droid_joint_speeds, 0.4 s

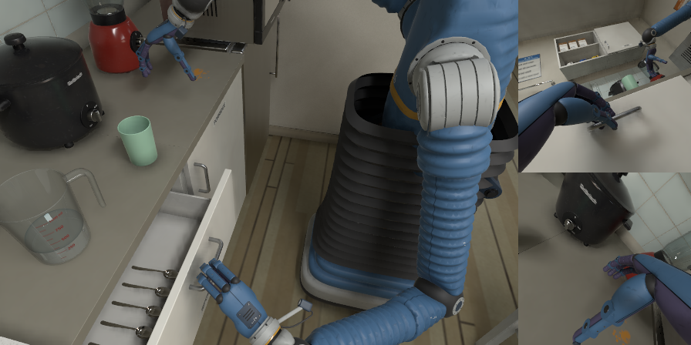R joints 122 17 -105 103 72 -75 90, 722 111 356, 0 0 -100, 100 0 0, 116, tips 15 -27 139, 23 111 142, 6 111 142, -11 111 137. L joints -8 12 51 117 119 -63 -57, 458 555 164, 76 -56 -34, -41 -1 -91, 3, tips 14 -35 144, 22 -55 142, 5 -53 143, -10 -48 138. Torso joints 229. Camera 281 890 823, 16 -69 -70, -97 -23 0

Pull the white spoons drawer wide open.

[0.00, 0.00, 0.00, -0.01, 0.00, 0.00, 0.00, 0.00, 0.000, 0.000, 0.000, 0.000, 0.000, 0.000, 0.000, 0.000, 0.000, 0.000, 0.000, 0.000, -0.30, -0.17, 0.30, 0.16, 0.27, -0.21, -0.05, 1.00, 0.000, 0.000, 0.000, 0.000, 0.000, 0.000, 0.000, 0.000, 0.000, 0.000, 0.002, -0.002, 0.000]
